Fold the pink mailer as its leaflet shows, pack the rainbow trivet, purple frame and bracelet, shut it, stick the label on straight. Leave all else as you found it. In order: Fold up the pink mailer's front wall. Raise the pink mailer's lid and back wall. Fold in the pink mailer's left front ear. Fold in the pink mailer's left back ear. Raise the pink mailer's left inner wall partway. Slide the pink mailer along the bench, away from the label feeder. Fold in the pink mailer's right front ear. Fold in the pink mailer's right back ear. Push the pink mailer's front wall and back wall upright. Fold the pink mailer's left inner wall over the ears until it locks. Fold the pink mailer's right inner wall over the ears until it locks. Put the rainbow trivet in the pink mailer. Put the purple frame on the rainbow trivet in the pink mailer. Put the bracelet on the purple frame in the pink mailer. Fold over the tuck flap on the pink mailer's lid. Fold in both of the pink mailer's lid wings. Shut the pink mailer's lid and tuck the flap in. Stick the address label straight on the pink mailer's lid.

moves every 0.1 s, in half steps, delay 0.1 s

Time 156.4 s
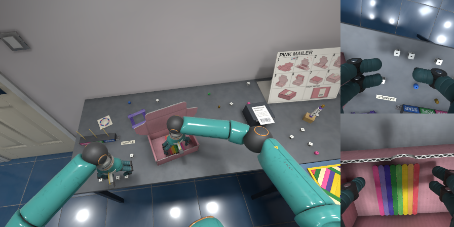C556 R496696333500600500406500465094t500445645i512556646m488554646e570634314 L438677297500600501404500472038t500528630i512473630m488473631e401617230

R517406494500498500500t500505500i500494500m500493500e522448515
R542416486500494500500t500510500i500487500m500488500e546458513
R564430479498490499500t500511500m500488500e569468511
R578444474498490499500t500508500i500488500m500488500e579474506
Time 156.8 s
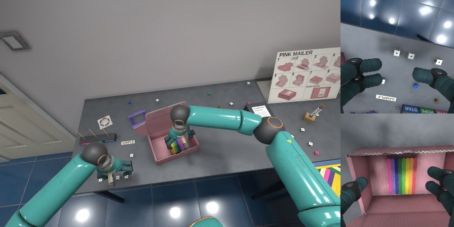C556 R503679331500600501408500462080t500451645i512548646m488547646e575626316 L437677297500600501404500472038t500528630i512473630m488473631e401617230

R583450472498490499500t500505500i500488500m500488500
R583448472498488499500t500504500i500488500m500488500
R583450472498488499500t500506500i500488500m500488500 L503490508
R581450473498488499500t500511500i500494500m500495500 L514462531500496500500
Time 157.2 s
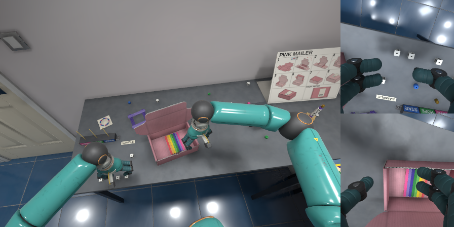C556 R521668325499600500411500454060t500457645i512534646m488534647e594621317 L438677297500600501404500472038t500528630i512473630m488473631e401617230

R583448472498488499500t500512500i500495500m500495500 L521436551500494500500
R583450472498488499500t500512500i500496500m500496500 L525428559500494500500
R583450474499488497500t500502499i500495499m500495499 L523430558500494500500
R581450473501488498500t500501500i500499500m500499500 L524430556500494500500
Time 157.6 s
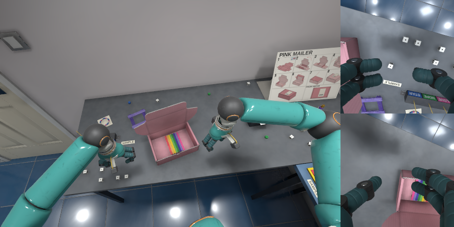C556 R542655318500600500416500445039t500471645i512527646m488527646e615613311 L443661309500600500405501468038t500528630i512473630m488473631e408612242

R582448471500488500500t500503500i500498500m500498500 L524428556499494502500
R583448472498490499500t500512498i500493499m500493499 L524428556499494502500
R585448474498490499500t500503500i500499500m500500501 L524428556500494500500
R583448474498488499500i500501500m500501500 L523430558500494500500
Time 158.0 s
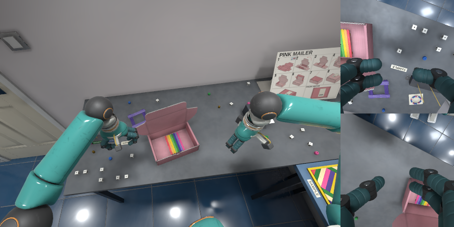C556 R557645313500600501420500439031t500476644i512523646m488523646e628607304 L447648319500600500407500464038t500528630i512473630m488473631e416606251

R569456475498490499500 L520440548500494500500
R537478486t500498501m500502500 L512468524
R510496497
hold
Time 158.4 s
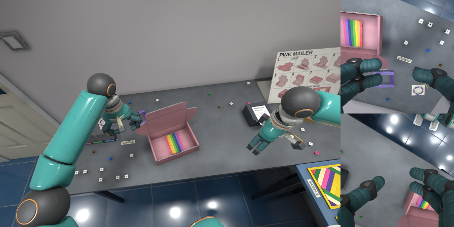C556 R569639309500600500424500435036t500473645i512526646m488526646e640600293 L451638327500600499408500461038t500528630i512473630m488473631e427600259

L497500501
hold
hold
hold
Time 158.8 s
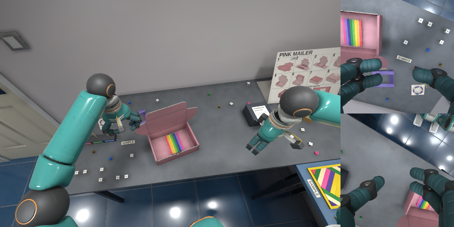C556 R569638309500600500424500435036t500473646i512526646m488526646e640600293 L451638327500600500408500461038t500528630i512473630m488473631e427600259

B506501500
B517504500
B531508500
B543511500
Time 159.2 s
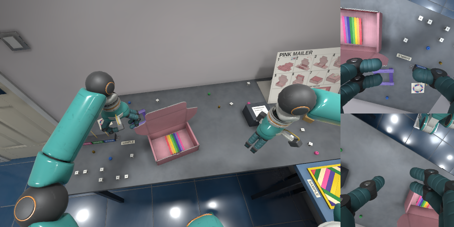C556 R566638314500600500424500435036t500473646i512526646m488526646e636600299 L447637332500600500408500461038t500528630i512473630m488473631e423600265

B553513500
L496502505500500500500 B558515500
L499500502 B558515500
B555514500
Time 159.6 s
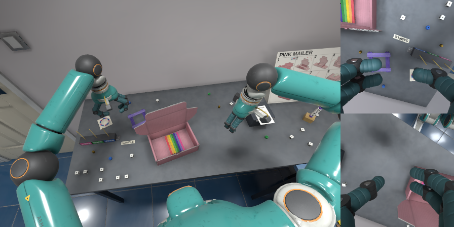C556 R551639336500600500424500435036t500473646i512526646m488526646e622600320 L432638353500600500408500461038t500528630i512473630m488473631e409600285

B548512500
B538510500
B525506500
B512503500
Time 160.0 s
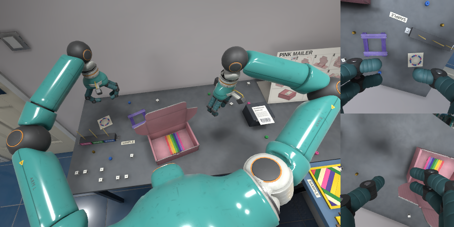C556 R540639351500600499424500435036t500473646i512526646m488526646e611600334 L421638369500600500408500461038t500528630i512473630m488473631e398600300

R505498493502498501500
hold
hold
hold
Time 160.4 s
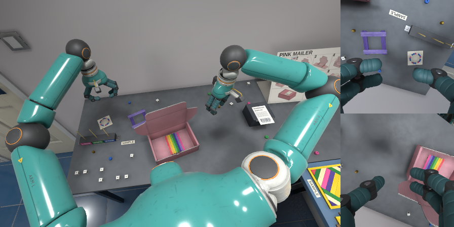C556 R541638350500600500424500435036t500473646i512526646m488526646e611600334 L422637368500600500408500461038t500528630i512473630m488473631e398600300

hold
hold
hold
hold
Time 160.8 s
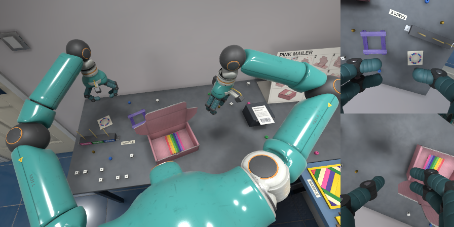C556 R540638351500600500424500435036t500473646i512526646m488526646e611600335 L422638368500600500408500461038t500528630i512473630m488473631e398600300

hold
hold
R499510502498500499500e498512506 L499512502498500499500e497518507
R499524502496500499500e496530516 L499532502496500499500e489546517
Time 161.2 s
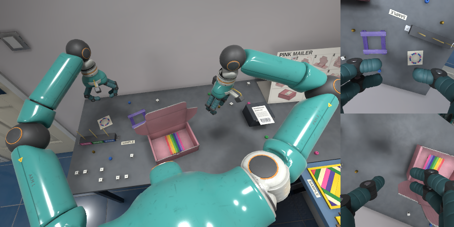C556 R540639351500600500424500435036t500473646i512526646m488526646e611601335 L422638368500600500408500461038t500528630i512473630m488473631e398601301

R499540504e496548522 L499552504e478574524
R499548504498500499500e499554521 L499552504498500499500e474582524
R498552499e502556518 L500550500e476582523
R499548497e501550513 L501544498e480574518
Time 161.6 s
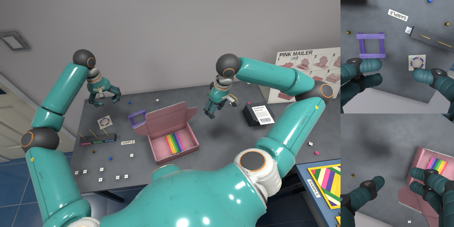C556 R540650352501600497424499435036t500473646i512526646m488526646e611612340 L421651369501600497408500461038t500528630i512473630m488473631e393619306

R501536498e501542509 L501532498e484556515
R501532498e501542509 L500530500e486548514
R501534498e498544510 L500534500e485544511
R500538500e499546508 L501534498502500501500e486542510
